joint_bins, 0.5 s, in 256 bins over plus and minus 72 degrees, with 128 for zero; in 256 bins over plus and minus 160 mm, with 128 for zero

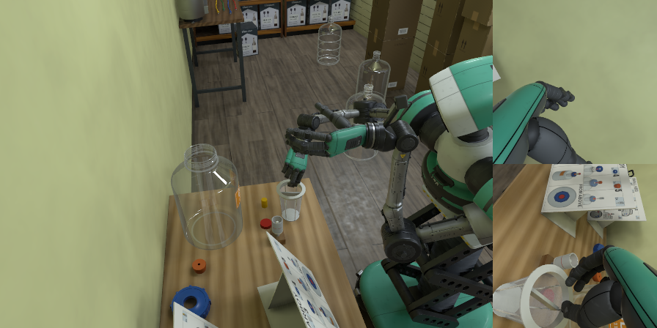R joints 35 64 -16 115 84 -67 -49, 519 -252 866, 33 -8 -94, 29 96 2, 19, tips 15 30 124, 23 63 126, 6 64 125, -10 40 66, -21 39 59. L joints 68 -14 -14 120 -7 -84 106, 567 30 1302, 64 -75 16, -77 -63 13, 96, tips 15 12 123, 21 -106 124, 4 -106 125, -13 -107 122, -28 -104 102. Torso joints 170. Base. Camera 797 738 1763, -9 -78 -62, -98 17 -7

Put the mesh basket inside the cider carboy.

126 127 128 126 129 130 122 52 128 128 128 128 128 128 128 128 128 128 128 128 128 128 128 128 128 128 128 128 128 128 255 128 128 128 128 128 128 128 128 128 128 128 128 128 128 128 128 128 128 128
